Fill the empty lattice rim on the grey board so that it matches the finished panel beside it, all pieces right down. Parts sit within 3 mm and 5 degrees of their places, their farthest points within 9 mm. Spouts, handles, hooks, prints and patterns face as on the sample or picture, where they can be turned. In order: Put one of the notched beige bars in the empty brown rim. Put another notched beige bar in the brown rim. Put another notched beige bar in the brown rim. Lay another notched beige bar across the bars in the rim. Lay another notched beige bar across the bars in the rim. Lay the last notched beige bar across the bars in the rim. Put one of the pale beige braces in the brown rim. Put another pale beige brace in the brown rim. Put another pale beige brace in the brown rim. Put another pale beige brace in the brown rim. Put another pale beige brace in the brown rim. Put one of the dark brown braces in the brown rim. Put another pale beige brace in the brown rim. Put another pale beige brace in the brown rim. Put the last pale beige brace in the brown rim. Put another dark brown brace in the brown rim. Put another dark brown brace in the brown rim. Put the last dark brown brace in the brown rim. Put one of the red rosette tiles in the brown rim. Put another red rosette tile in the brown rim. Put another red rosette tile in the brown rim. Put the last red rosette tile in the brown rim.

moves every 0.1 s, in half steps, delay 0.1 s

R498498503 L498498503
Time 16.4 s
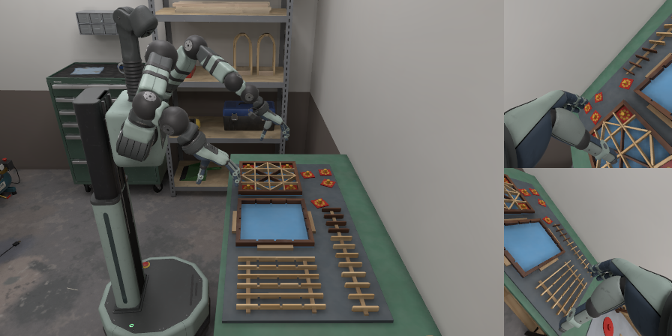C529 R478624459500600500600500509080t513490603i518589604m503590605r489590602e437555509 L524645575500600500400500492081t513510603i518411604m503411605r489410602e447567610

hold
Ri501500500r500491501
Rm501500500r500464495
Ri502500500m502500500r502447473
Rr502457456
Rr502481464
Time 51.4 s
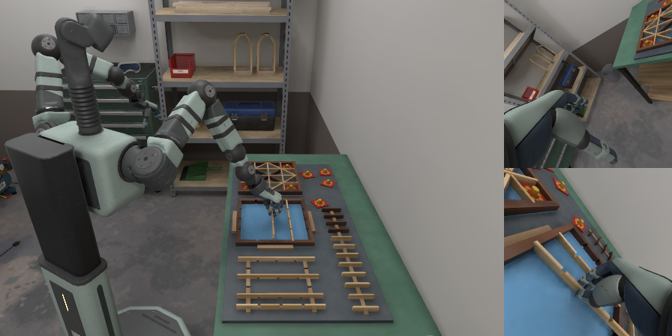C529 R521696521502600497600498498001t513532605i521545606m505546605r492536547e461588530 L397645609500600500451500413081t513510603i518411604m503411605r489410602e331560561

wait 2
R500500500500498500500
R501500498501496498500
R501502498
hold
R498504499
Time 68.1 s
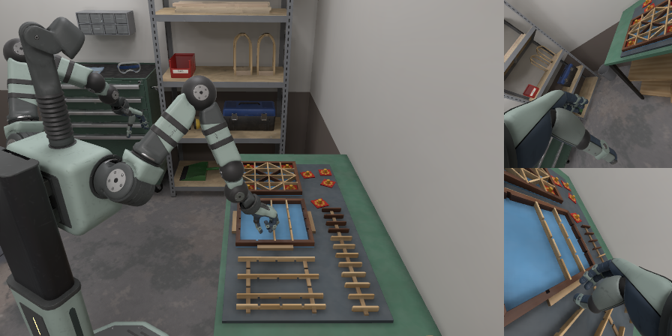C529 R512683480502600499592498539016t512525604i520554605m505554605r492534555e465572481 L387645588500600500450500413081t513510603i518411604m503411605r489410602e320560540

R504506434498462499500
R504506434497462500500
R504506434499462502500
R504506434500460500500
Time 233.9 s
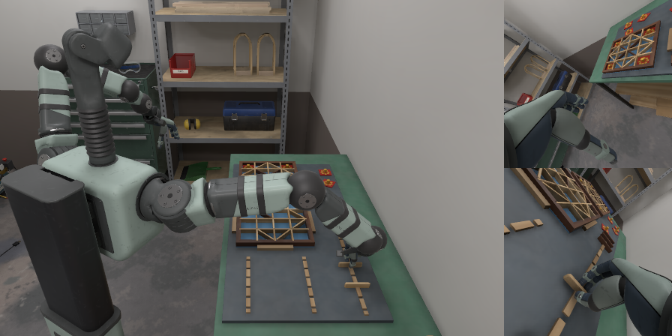C529 R578700463500600500499500600007t513530604i520549605m505550604r492534554e530610424 L423645564500600500450500413081t513510603i518411604m503411605r489410602e356560516

Ri500498500r500500498
Rm500498500r500500498
Rt500503499i499497499r500500498
Rr500500498
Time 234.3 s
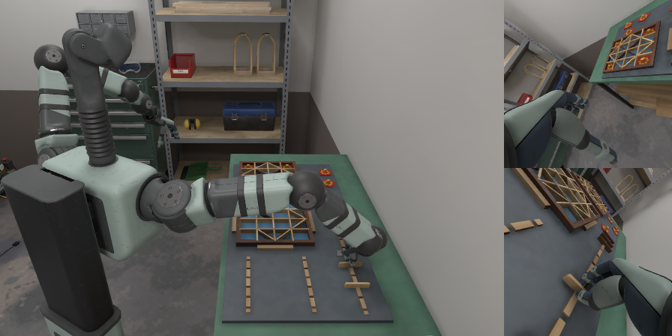C529 R579700463500600500499500600004t513531603i520547605m505549604r492534551e530610424 L423645564500600500450500413081t513510603i518411604m503411605r489410602e356560516

Rr500501498
R497488498
R497478498
R496472502r500501499
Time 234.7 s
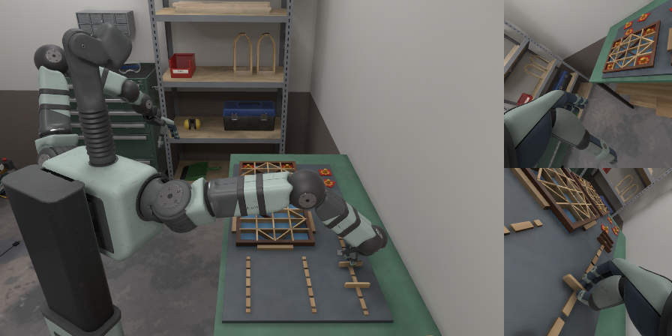C529 R579699463500600500499500600003t513532603i519547605m505548604r492535549e530610424 L423645564500600500450500413081t513510603i518411604m503411605r489410602e356560516

R491468505
R475460518500494503500
R455456533500488503500
R433468552500482503500
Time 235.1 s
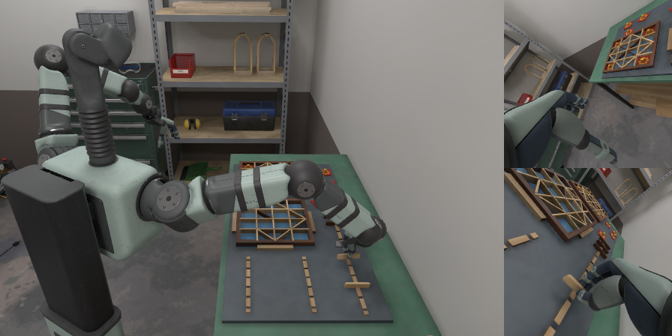C529 R575692466499600501496499600003t513532603i519547605m505548604r492536548e529604425 L423645564500600500450500413081t513510603i518411604m503411605r489410602e356560516

R417482562500478503500t501503499
R411492567499476504500
R409496568499474504500
R411498567500474503500
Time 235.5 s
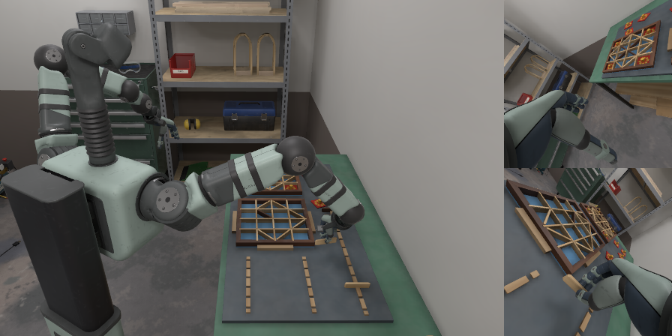C529 R558688479497600499480500598003t513532603i519547605m505548604r492536548e525594435 L422645564500600500450500413081t513510603i518411604m503411605r489410602e356560516

R411498567500476503500
R409496568500476503500e477484548
R411496567500476503500e477488548
R411496567500476503500
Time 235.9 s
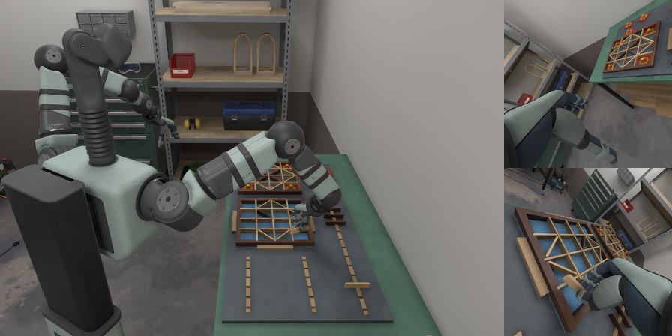C529 R537689495495600498460500592003t513532603i519547605m505548604r492536548e519589449 L423645564500600500450500413081t513510603i518411604m503411605r489410602e356560516

R409498568500476503500
R412498568499476504500
R412496568499476504500
R411498567500476503500
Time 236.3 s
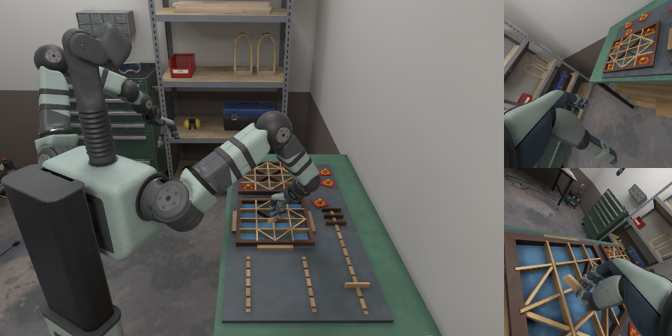C529 R520689508493600497446499584003t513532603i519547605m505548604r492536548e514588458 L423645564500600500450500413081t513510603i518411604m503411605r489410602e356560516

R411498567502476504500
R419502560502478504500
R430506552500480503500
R450512537499486502500
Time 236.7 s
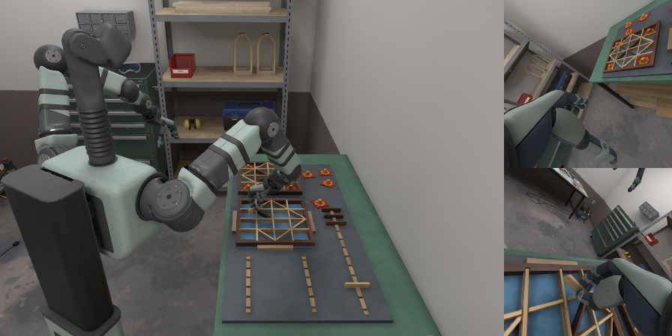C529 R502689521491600496433497574003t513532603i519547605m505548604r492536548e507589469 L422645564500600500450500413081t513510603i518411604m503411605r489410602e356560516

R470514522502492501500
R485512509m500498499
R494508501
R498506499500500500500
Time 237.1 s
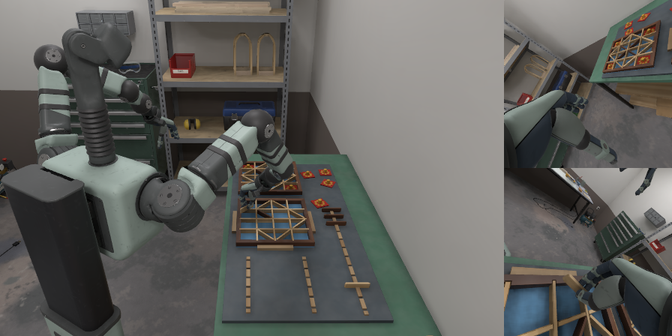C529 R496692526491599495429497570003t513531603i519547605m505548604r492536548e504593474 L422645564500600500450500413081t513510603i518411604m503411605r489410602e356560516

Rm500499500
hold
hold
hold
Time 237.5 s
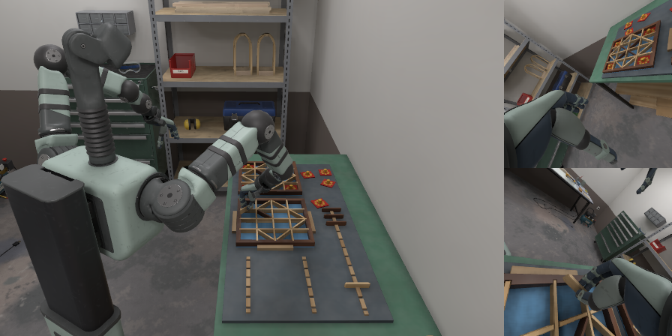C529 R496693526491599495429497570003t513531603i519547605m505548604r492536548e504593474 L422645564500600500450500413081t513510603i518411604m503411605r489410602e356560516

R500498497
R501498496
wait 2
Rt500503499
hold
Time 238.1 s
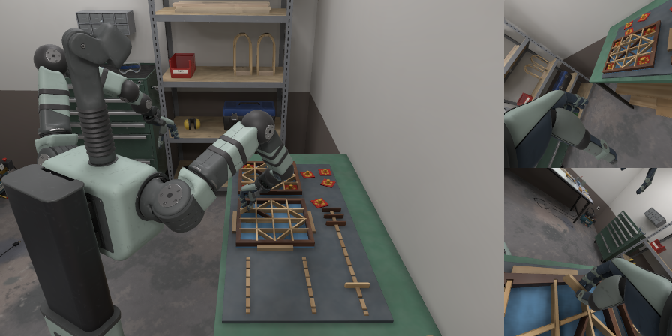C529 R497693526491599495429497570003t513531603i519547605m505548605r492536548e504593474 L422645564500600500450500413081t513510603i518411604m503411605r489410602e356560516

hold
hold
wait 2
R502502494502502501500
R503504493503504502500
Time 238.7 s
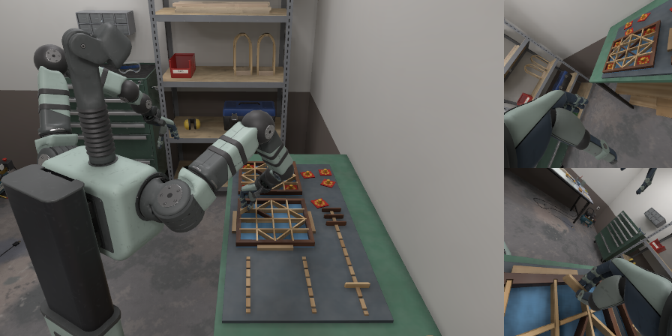C529 R497693526491599495429497570003t513531603i519547605m505548605r492536548e504593474 L422645564500600500450500413081t513510603i518411604m503411605r489410602e356560516

R503504490504506501500
R502504491504508501500
R502508494
R500510497
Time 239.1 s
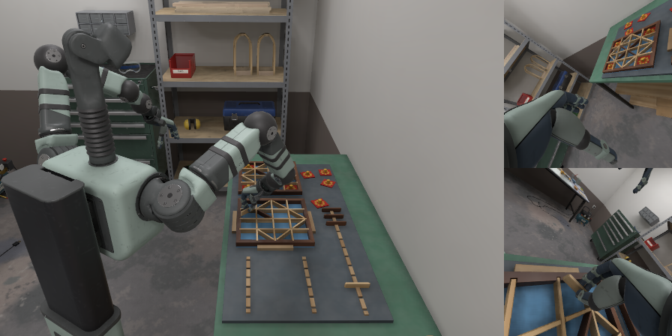C529 R497694524489599499432494573003t513531603i519547605m505548605r492536548e506593473 L422645564500600500450500413081t513510603i518411604m503411605r489410602e356560516

R502508501
R503504502
R500504500505500494500
R495504496512500489500m500498499
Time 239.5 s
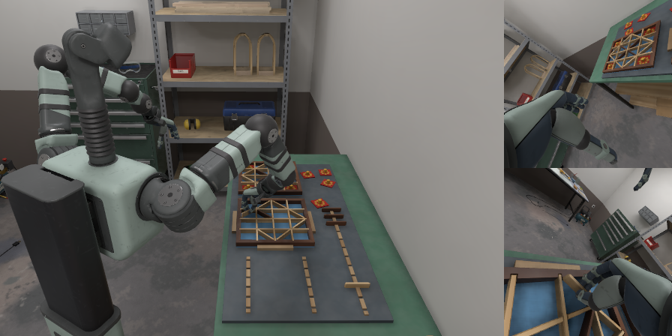C529 R498696525489599499432494573003t513531603i519547605m505548605r492536548e507595473 L422645564500600500450500413081t513510603i518411604m503411605r489410602e356560516

R494508495515500484500
R495510493514500486500
R497508495507500491500
hold
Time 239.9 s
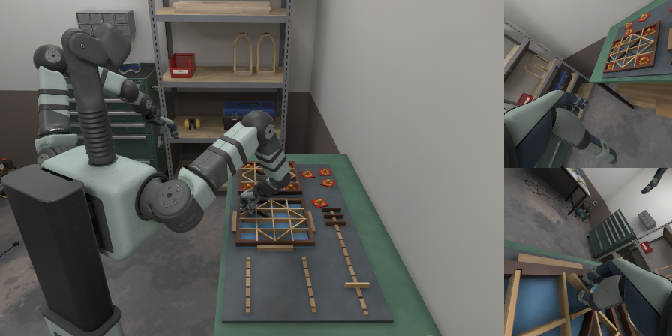C529 R497698524500600509432493573003t512532603i519547605m505548604r492536548e504593474 L422645564500600500450500413081t513510603i518411604m503411605r489410602e356560516

hold
R500500497
hold
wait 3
R500490497
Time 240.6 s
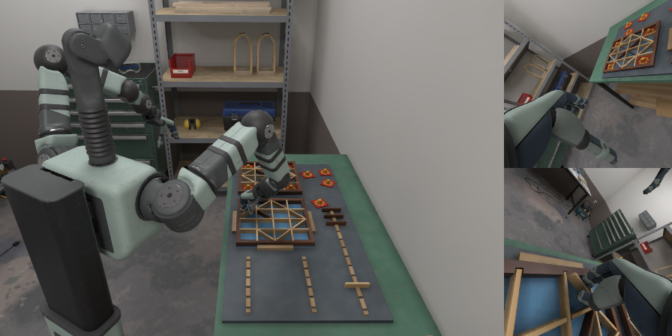C529 R498698524500600509432493573003t512532603i519547605m505548604r492536548e504593474 L422645564500600500450500413081t513510603i518411604m503411605r489410602e356560516

R498482499t501502500
R498478499m500499500
R497476498i500498500r500500501
R498476499
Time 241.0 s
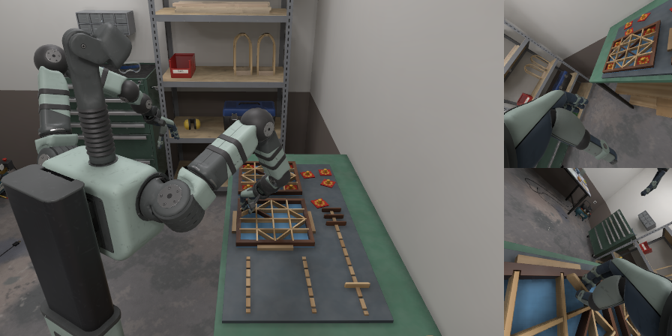C529 R498695524500600509432494573003t513531604i519547605m505548604r492536548e504591473 L422645564500600500450500413081t513510603i518411604m503411605r489410602e356560516

R498478499t501503499
R504486498496498499500m500498499
R510494497490494500500
R511498499487494500500
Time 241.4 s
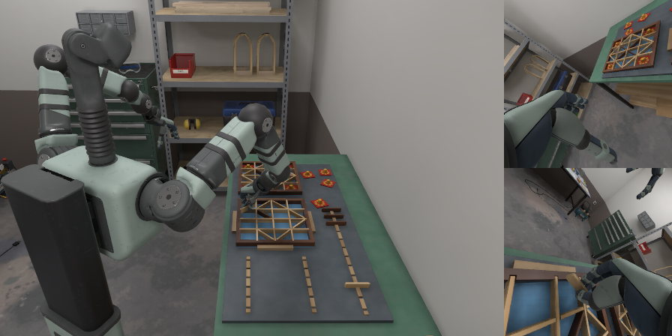C529 R498691524500600508431495572003t513531604i520547605m505548605r492536549e502588472 L422645564500600500450500413081t513510603i518411604m503411605r489410602e356560516

R510500497487494500500
R505502497
R501506496
R500510497498500499500
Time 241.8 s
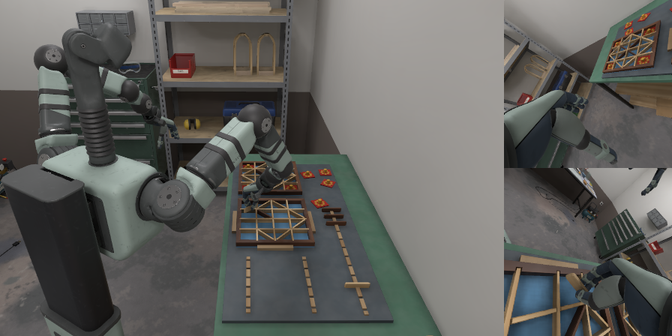C529 R500691523500600499428500570003t513531604i520547605m505547604r492536549e502589473 L422645564500600500450500413081t513510603i518411604m503411605r489410602e356560516

R498512499
R498514499500500500500
R498514499
R498512499
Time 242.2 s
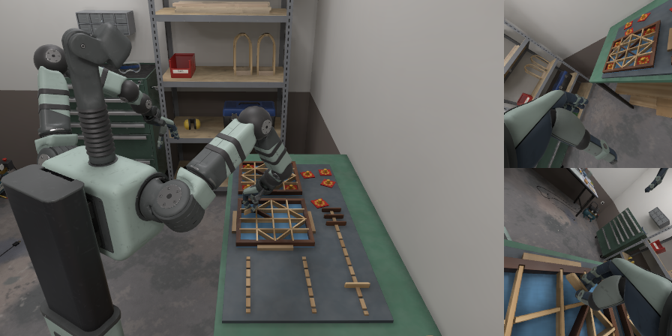C529 R500695523500600499428501570003t513531604i520547605m505547604r492536549e503591475 L422645564500600500450500413081t513510603i518411604m503411605r489410602e356560516

R498508499
R500504497
hold
R498494499
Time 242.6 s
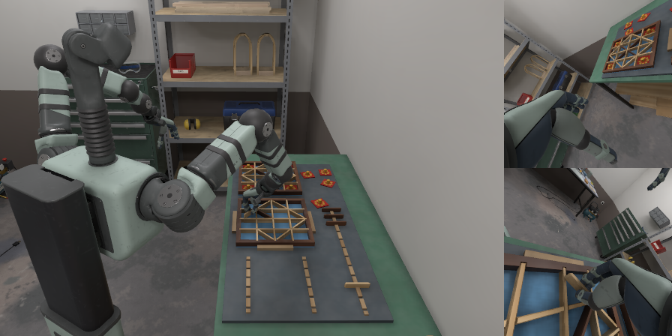C529 R500696523500600499428501570003t513531604i520547605m505547604r492536549e503592475 L422645564500600500450500413081t513510603i518411604m503411605r489410602e356560516

R497490500
R493488502499500502500
R486492504498500503500
R482494506496500505500
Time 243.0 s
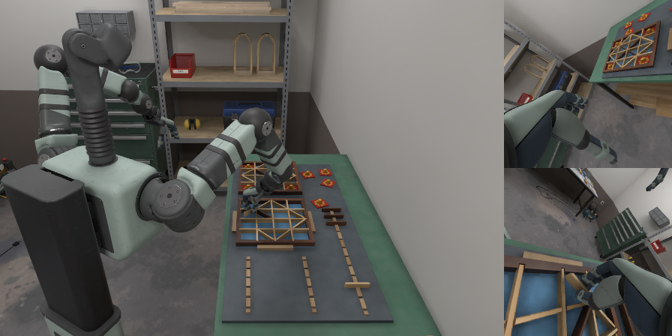C529 R499695524499600498428501570003t513531604i520547605m505547604r492536549e502591475 L422645564500600500450500413081t513510603i518411604m503411605r489410602e356560516

R482494506496500505500i500497499m500499500
R489496504
hold
hold
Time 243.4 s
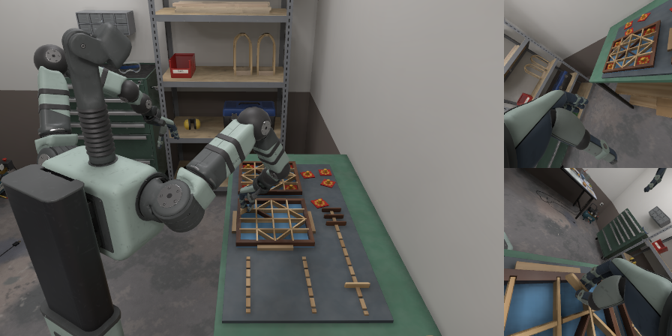C529 R496694525497600496428501570003t513531604i520546605m505548605r492536549e502591476 L422645564500600500450500413081t513510603i518411604m503411605r489410602e356560516

R500498497
hold
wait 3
R502502494504504498500t501504499
R503506490508508499500t501505499
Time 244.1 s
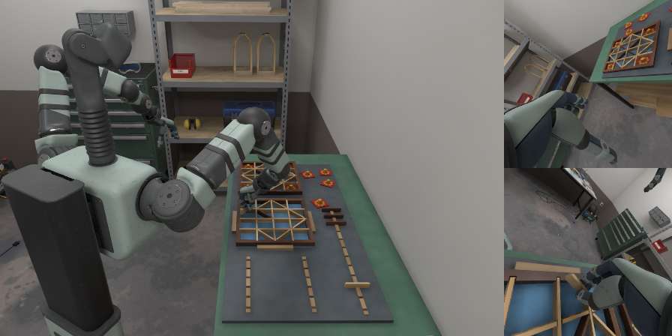C529 R496694525497600496428500570003t513531604i520546605m505548605r492536549e502591476 L422645564500600500450500413081t513510603i518411604m503411605r489410602e356560516

R502510491
R501512496i499497499r500500499
R502508501m499498499
R502504504501500498500i499496499
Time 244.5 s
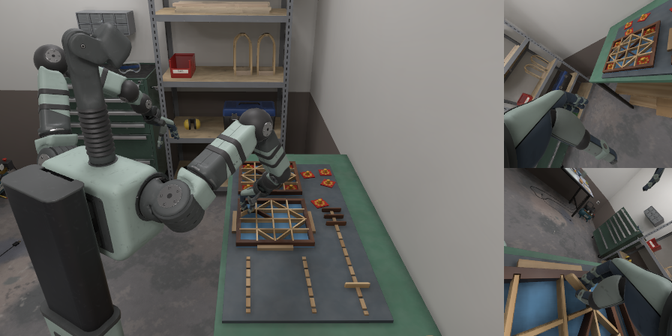C529 R497696524497600500431498572003t513531604i520546605m505548605r492536549e503592475 L422645564500600500450500413081t513510603i518411604m503411605r489410602e356560516

R502504501508500493500
R498506496512500489500
R495508493514502486500
R495512493514502486500
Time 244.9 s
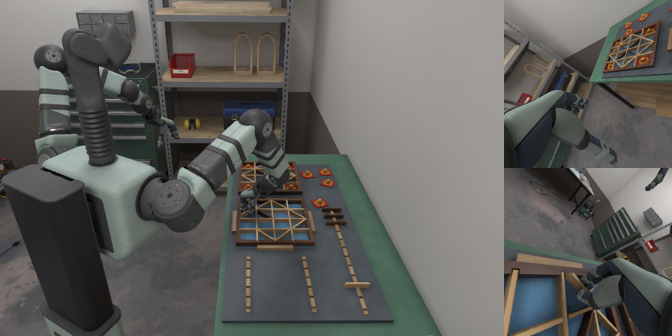C529 R498697525501600505431497572002t514531604i520546605m505547605r492536548e502592475 L422645564500600500450500413081t513510603i518411604m503411605r489410602e356560516

R495508496507500491500
R497504498
hold
hold
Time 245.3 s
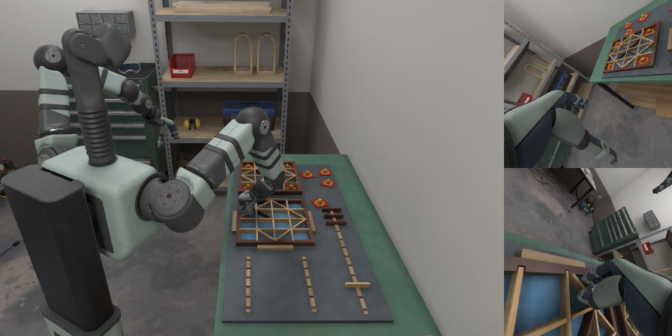C529 R497699524508599511431498572002t513531604i520546605m504547604r492536548e501591476 L422645564500600500450500413081t513510603i518411604m503411605r489410602e356560516

hold
hold
hold
R498506499t501511496i499494497m500497499
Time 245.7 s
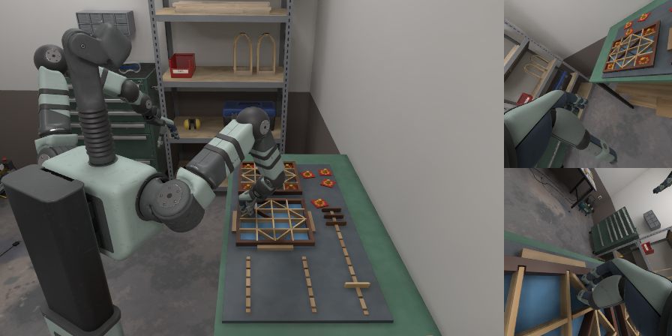C529 R497699524508599511431498572002t513531604i520546605m504547604r492536548e501591476 L422645564500600500450500413081t513510603i518411604m503411605r489410602e356560516

R498510499t502518493i498491496m500494498
R498514499500500497500t502519492i498490495m500493497
R497514498r500500499
R497512498i498490496
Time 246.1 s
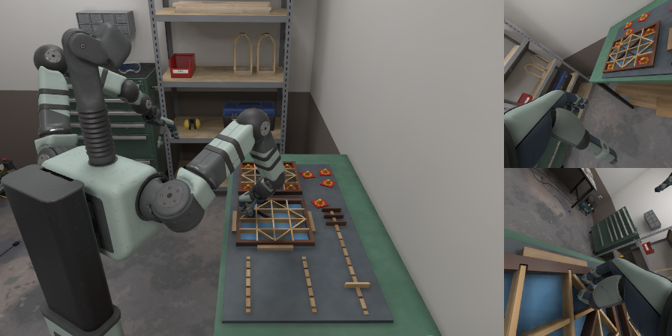C529 R497701524509599511431498572001t513532604i520545605m505546604r492536548e501593477 L422645564500600500450500413081t513510603i518411604m503411605r489410602e356560516

R498510499
hold
R500512497
hold
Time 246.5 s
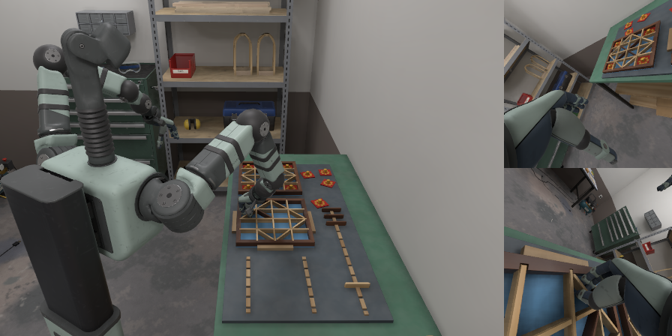C529 R497701524509599511431498572001t513531604i520544604m505545604r492536547e501593477 L422645564500600500450500413081t513510603i518411604m503411605r489410602e356560516

hold
R500508497t501510497i499496499m500497499
R500506497t500501500i500500501m500499500
R500504497t500499500i500501500m500501500
hold
R501504496498500499500t500500499i500502500m500502500
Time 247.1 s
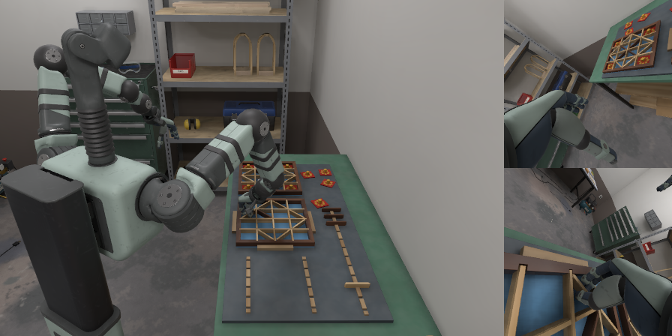C529 R497701524509599511431498572003t512529604i520544605m505546604r492536547e501593477 L422645564500600500450500413081t513510603i518411604m503411605r489410602e356560516

R500502497t500499500i500502500
R500490497t500496500i500506500m500504500
R500478497t500495500i501507500m500504500
R500466497t500497500r500500501
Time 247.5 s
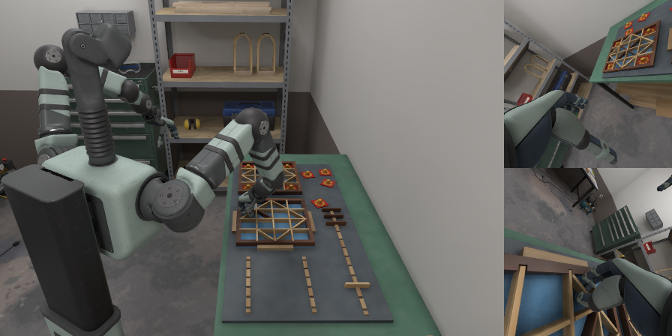C529 R497699524510599510431499572011t512526604i520550604m505550604r492536547e500591477 L422645564500600500450500413081t513510603i518411604m503411605r489410602e356560516

R503460493t500499500m500502500r500499504
R523458475499506502500i499502501m500503501r500499504
R544462451499512504500i499502501r500499505
R562474435500516503500r500499504
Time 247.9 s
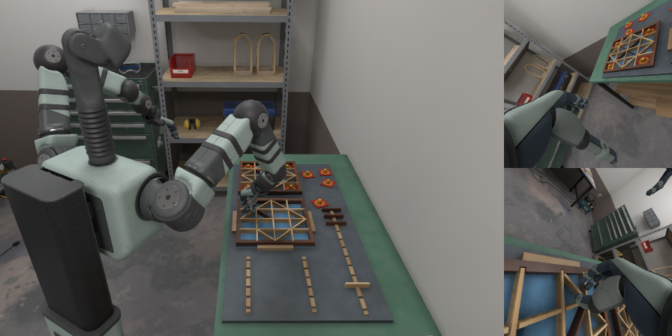C529 R501692521509599509433499574015t512525604i520553605m505553605r492535551e500586473 L422645564500600500450500413081t513510603i518411604m503411605r489410602e356560516

R574488423499520502500t500499500r500499504
R578498419498522503500
R576500417499520504500
R574500421499520504500
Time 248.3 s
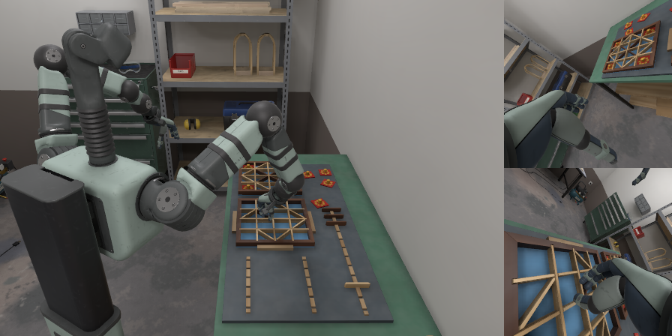C529 R519689503508599507446498584016t512524604i520554605m505554605r492534555e510583458 L422645564500600500450500413081t513510603i518411604m503411605r489410602e356560516

R576500420498520503500
R576500420498520503500
R575500422498520503500
R574500421498520503500
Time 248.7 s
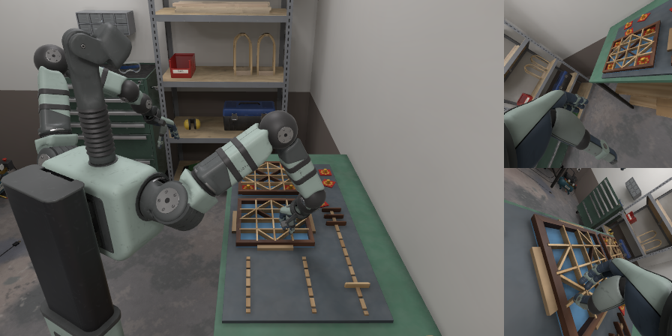C529 R535689486506600505460498592016t512524604i520554605m505554605r492534555e517585446 L423645564500600500450500413081t513510603i518411604m503411605r489410602e356560516

R575500419498520503500
R575500419498522503500
R575500422498522503500
R575498422498520503500
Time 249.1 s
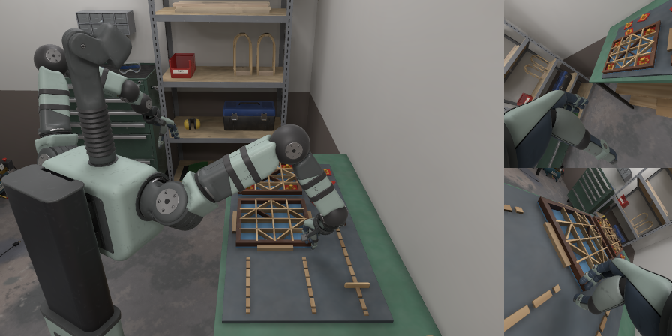C529 R550690471504600503473498596016t512524604i520554605m505554605r492534555e522588436 L423645564500600500450500413081t513510603i518411604m503411605r489410602e356560516

R575498419498520503500
R572500422499520502500
R571500424499520502500
R567504428498518503500
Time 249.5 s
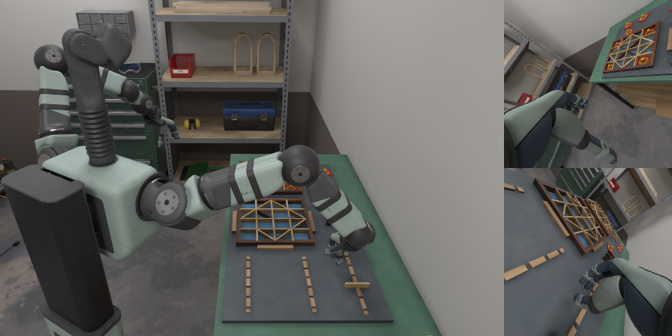C529 R567690454502600502488499599016t512524604i520554605m505554605r492534555e526594423 L423645564500600500450500413081t513510603i518411604m503411605r489410602e356560516

R558510437498516503500
R541516456499512502500
R521518473500508500500
R509514489
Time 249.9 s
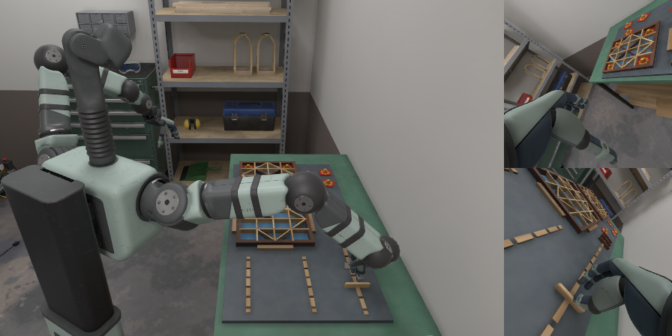C529 R578692443500600501498499600016t512524604i520554605m505554605r492534555e528605413 L423645564500600500450500413081t513510603i518411604m503411605r489410602e356560516

R502508497
R498504499
hold
hold
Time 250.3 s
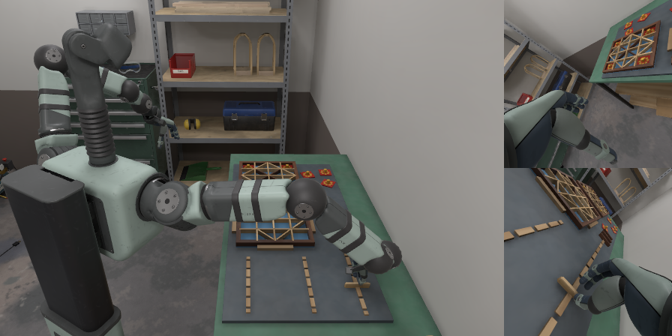C529 R579695442500600501499499600016t512524604i520554605m505554605r492534555e529608411 L423645564500600500450500413081t513510603i518411604m503411605r489410602e356560516

hold
hold
hold
R494496501
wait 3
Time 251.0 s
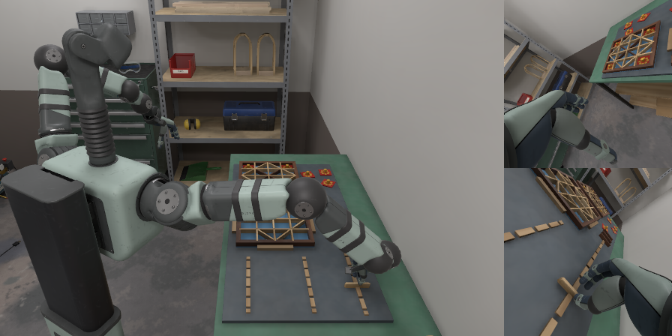C529 R579695442500600501499499600016t512524604i520554605m505554605r492534555e528607411 L423645564500600500450500413081t513510603i518411604m503411605r489410602e356560516

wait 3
R497506500
R497516500498502499500
R497520498
R497518498t500501500i500499500m500498500
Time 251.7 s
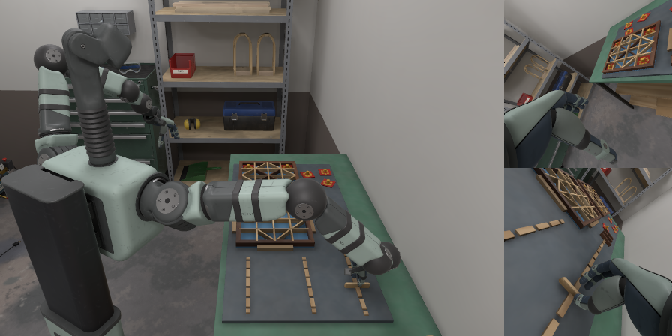C529 R579696442500600500499500600016t512524604i520554605m505554605r492534555e529609411 L423645564500600500450500413081t513510603i518411604m503411605r489410602e356560516

R498512499m500499500
R497508500t501506499i500497499m500497499r500500499
Rt500502500i500499500m500499500r500501500
Rt500502500i500498500m500498500
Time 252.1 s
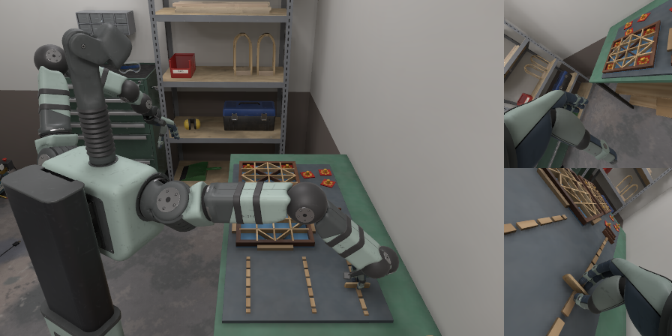C529 R579700442500600500500500600012t513527604i520552605m505552605r492534555e529611411 L423645564500600500450500413081t513510603i518411604m503411605r489410602e356560516

Rt500504499i500497499m500497499r500500498
Rt501505499
Ri500497499m500497499r500500498
Rr500500498
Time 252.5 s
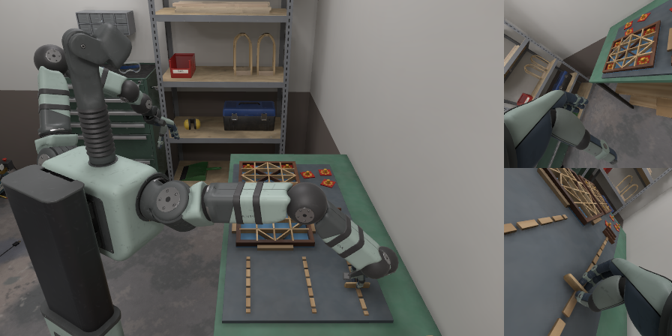C529 R579700442500600500500500600005t513531603i520549604m505549604r492534553e529611411 L423645564500600500450500413081t513510603i518411604m503411605r489410602e356560516

Rr500500498
Rt500502499r500500498
R498496499t500503499m500499500r500500498
R497488500i499499500r500500498
